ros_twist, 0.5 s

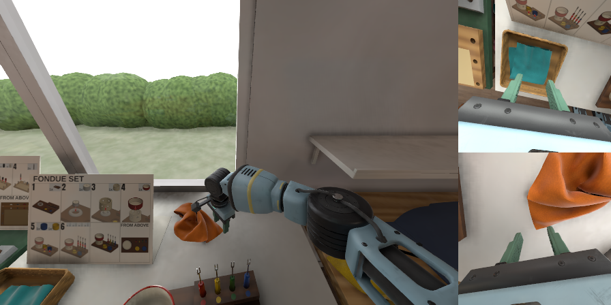R 576 31 54, 0 0 -100, 79 62 0, 50. L 350 565 186, 0 5 -100, -1 -100 -5, 49. Base. Head 0 29. Camera 192 0 578, 88 0 -48, 0 -100 0

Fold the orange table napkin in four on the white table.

right_twist: {linear: {x: -0.002, y: 0.009, z: -0.064}, angular: {x: 0.00, y: 0.00, z: 0.10}}
right_gripper: {position: 0.050}
left_twist: {linear: {x: 0.000, y: 0.000, z: 0.000}, angular: {x: 0.00, y: 0.00, z: 0.00}}
left_gripper: {position: 0.049}
cmd_vel: {linear: {x: 0.000, y: 0.000}, angular: {z: 0.000}}
head: {pan: 0.00, tilt: 0.00}
